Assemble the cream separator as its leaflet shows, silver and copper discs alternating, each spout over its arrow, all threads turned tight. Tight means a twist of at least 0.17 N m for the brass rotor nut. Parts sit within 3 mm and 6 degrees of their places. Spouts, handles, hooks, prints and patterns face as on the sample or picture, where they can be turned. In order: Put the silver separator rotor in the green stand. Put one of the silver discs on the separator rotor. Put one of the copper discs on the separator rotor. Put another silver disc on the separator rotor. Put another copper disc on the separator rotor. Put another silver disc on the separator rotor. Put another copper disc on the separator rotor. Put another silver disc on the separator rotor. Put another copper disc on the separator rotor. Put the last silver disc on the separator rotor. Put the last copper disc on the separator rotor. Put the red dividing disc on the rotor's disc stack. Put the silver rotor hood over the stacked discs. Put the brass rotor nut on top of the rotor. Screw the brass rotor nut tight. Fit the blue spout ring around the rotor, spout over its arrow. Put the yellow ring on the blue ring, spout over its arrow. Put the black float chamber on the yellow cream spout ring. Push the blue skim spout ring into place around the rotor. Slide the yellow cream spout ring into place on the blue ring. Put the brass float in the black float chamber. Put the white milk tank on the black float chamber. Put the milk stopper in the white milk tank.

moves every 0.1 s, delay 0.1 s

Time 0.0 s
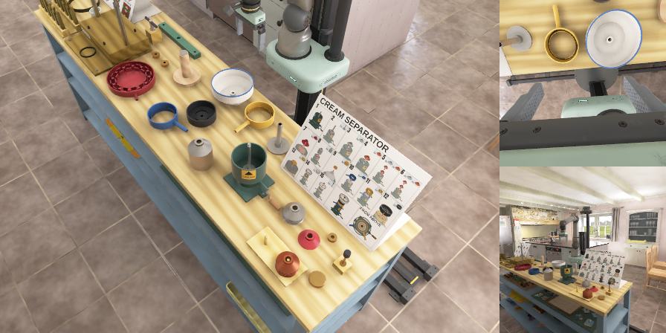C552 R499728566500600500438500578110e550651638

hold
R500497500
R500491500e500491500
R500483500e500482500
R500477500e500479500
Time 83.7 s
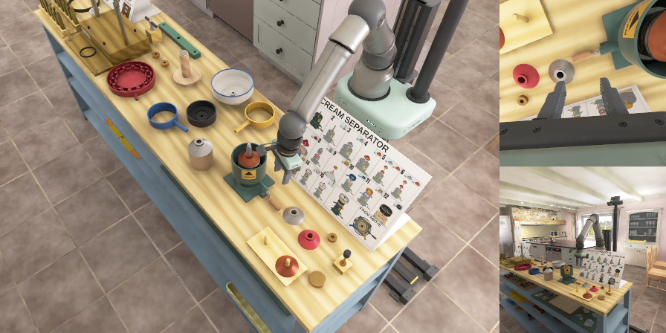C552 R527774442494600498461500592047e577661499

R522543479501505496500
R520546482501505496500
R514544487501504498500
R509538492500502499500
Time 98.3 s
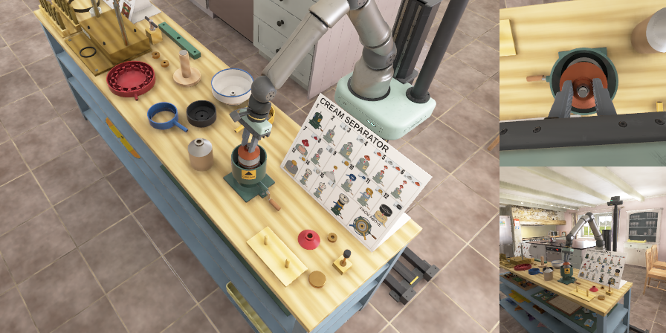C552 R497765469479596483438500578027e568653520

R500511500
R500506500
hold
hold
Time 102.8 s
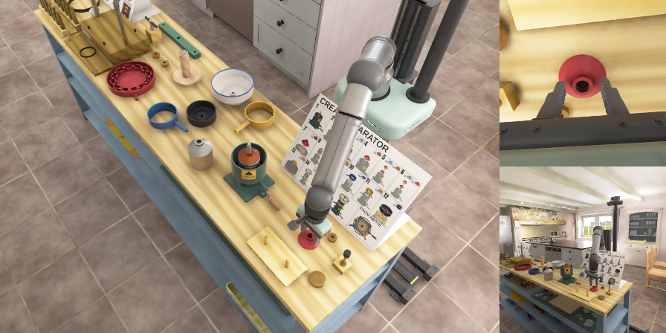C552 R548806410500600500438500578047e579691474

hold
hold
R500500501500500500460
R500500501500500500460
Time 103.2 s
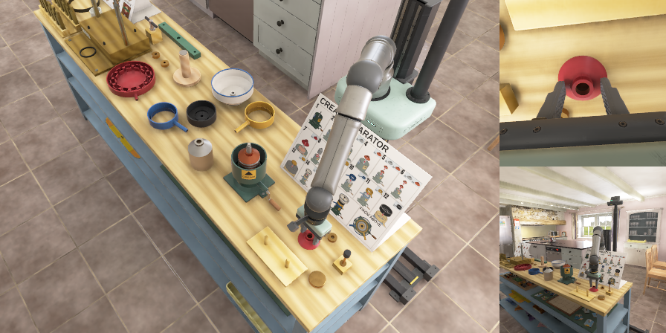C552 R548806410500600500438500578047e579691474

R500500500500500500461
hold
hold
hold
R499491501
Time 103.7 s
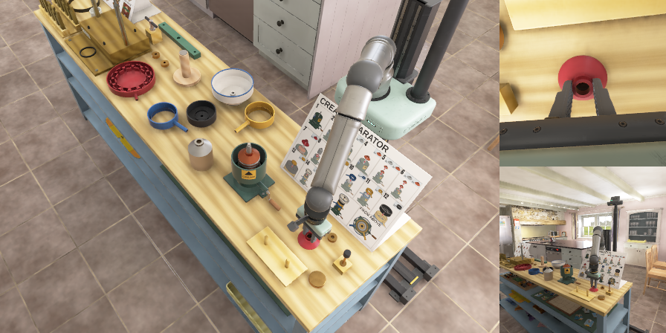C552 R548807410500600500438500578027e579691474

R497482504
R490472513
R482465521
R478462526
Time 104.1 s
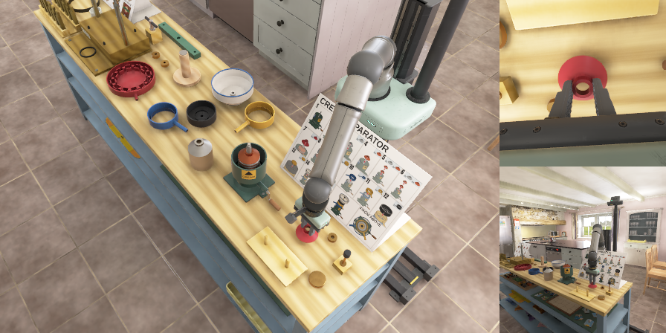C552 R544795416500600500438500578027e578682480

R477464528
R476466529
R475467530
R474468530
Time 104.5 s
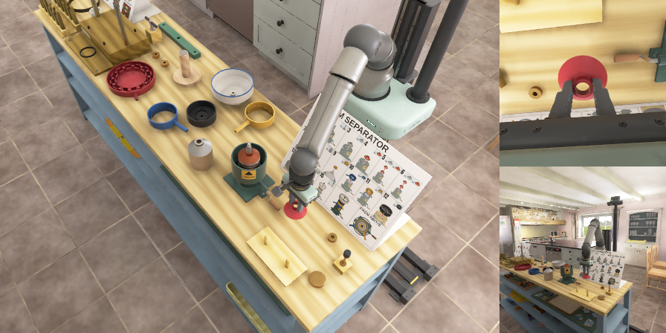C552 R533779429500600500438500578027e575670491

R474468530
R474468531
R474469531
R474470531
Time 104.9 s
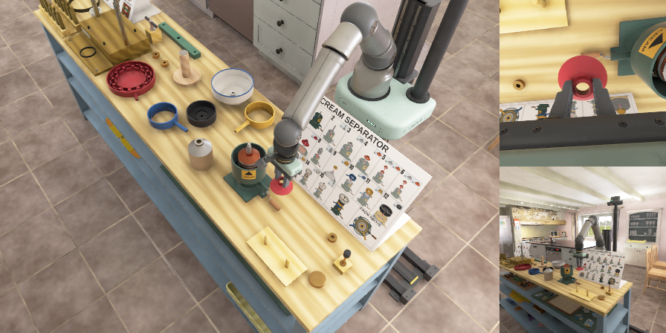C552 R521765443500600500438500578027e572661502

R474470532
R473471532
R472473533
R471476534
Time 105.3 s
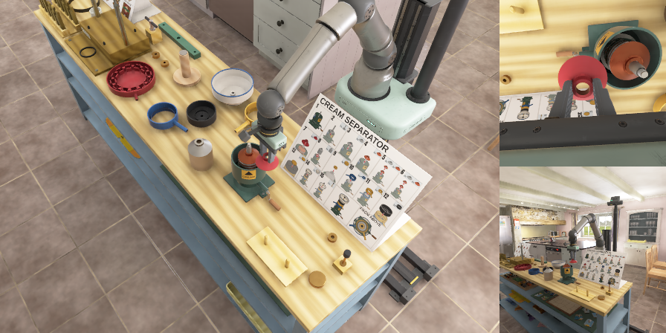C552 R509752457500600500438500578027e571656512

R471481534
R476495529
R483507520
R491511510
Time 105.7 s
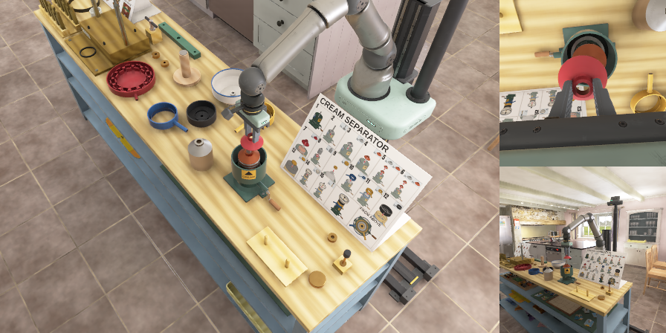C552 R499748469500600500438500578027e568655517

R497510503
hold
R500502500
hold
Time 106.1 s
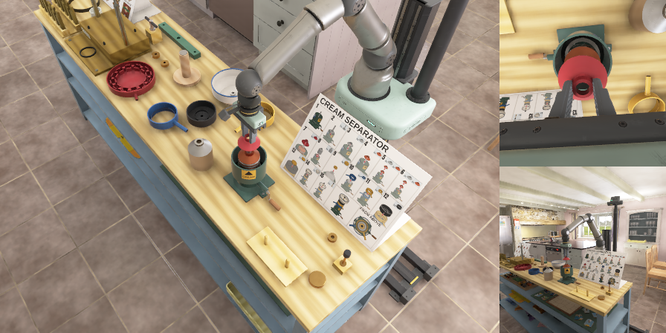C552 R498752471500600500438500578027e566656517

hold
R500507500500500499500
R500516500
R500521500
R501522500
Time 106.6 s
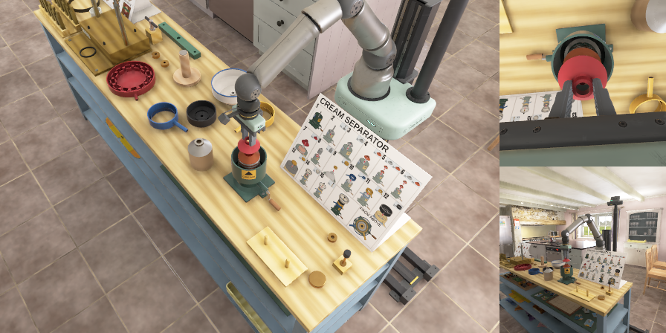C552 R498758471501600500438500578027e564658516

R500521500
R500519500
R500514500
R500509500
